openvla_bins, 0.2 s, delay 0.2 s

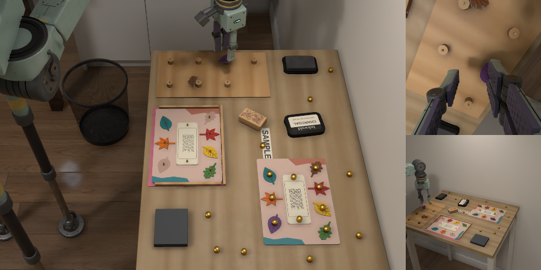R 60 -221 1360, 0 62 78, -48 -69 55, 36. Base. Camera 1016, 0 -61 -79

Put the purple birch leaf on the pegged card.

129 131 134 128 128 129 76 128 128 128
